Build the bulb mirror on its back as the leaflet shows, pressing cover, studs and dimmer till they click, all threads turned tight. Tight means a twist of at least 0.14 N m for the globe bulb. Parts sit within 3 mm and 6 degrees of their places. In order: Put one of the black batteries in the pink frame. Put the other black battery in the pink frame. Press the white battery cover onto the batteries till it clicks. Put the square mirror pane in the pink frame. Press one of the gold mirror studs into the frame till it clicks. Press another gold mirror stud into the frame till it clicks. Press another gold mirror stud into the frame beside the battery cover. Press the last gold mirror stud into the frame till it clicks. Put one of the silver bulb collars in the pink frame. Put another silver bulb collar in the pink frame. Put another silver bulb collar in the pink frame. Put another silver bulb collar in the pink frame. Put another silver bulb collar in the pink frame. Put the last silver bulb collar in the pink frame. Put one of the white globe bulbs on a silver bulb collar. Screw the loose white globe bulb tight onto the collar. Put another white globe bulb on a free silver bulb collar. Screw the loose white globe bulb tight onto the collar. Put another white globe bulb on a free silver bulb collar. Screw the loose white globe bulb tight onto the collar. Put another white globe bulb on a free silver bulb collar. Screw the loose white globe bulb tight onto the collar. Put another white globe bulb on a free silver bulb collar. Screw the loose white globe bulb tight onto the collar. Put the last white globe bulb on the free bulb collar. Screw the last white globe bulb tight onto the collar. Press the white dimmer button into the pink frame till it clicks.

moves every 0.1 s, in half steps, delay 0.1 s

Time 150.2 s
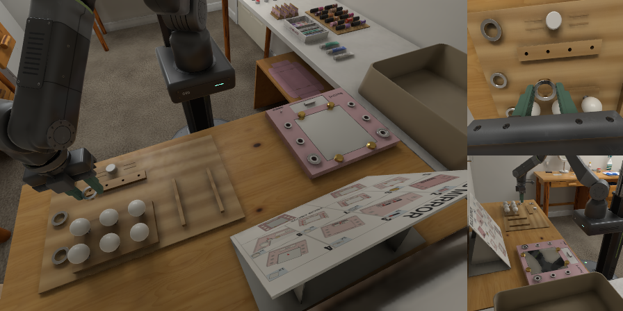C553 R410617312500600498594500535036e439495374

R613478546496498499500
R616484544495498496500
R618492545495500496500
R617496547497500497500
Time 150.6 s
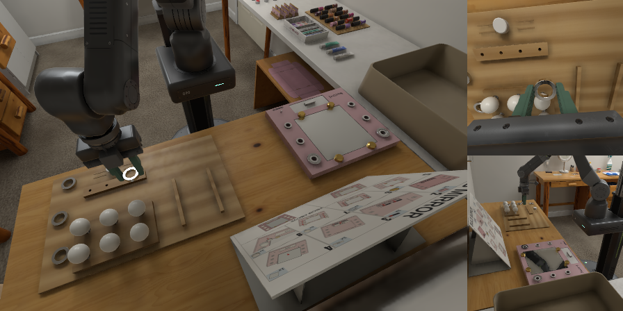C553 R435612321501600495593501536036e453485384

R617498547497500497500
R615498546495500496500
R615498546494498498500
R615498546496498499500
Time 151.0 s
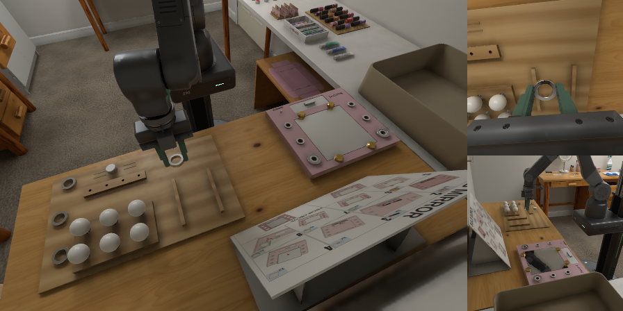C553 R461612331503600491594500535036e466480392

R617498547497500497500
R616498544495500496500
R616498544495498496500
R616500544495498496500
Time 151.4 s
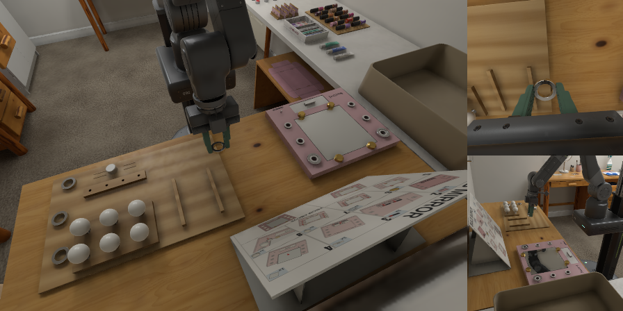C553 R487612340504599488593501536036e478477400

R615500546
R616498544497500497500
R617498542495500496500
R616498544495500496500
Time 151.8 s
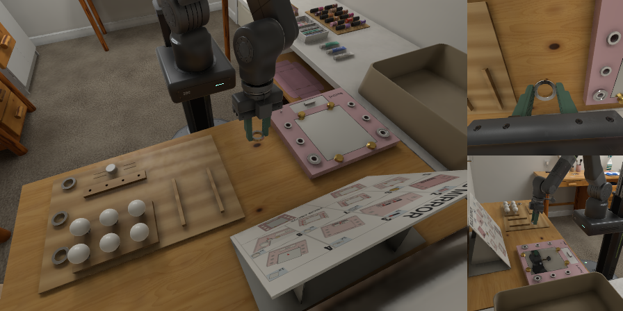C553 R513612350505599485593501536036e490477407

R616498544497500497500
R616498544497498497500
R617500542495498496500
R616500544495500496500
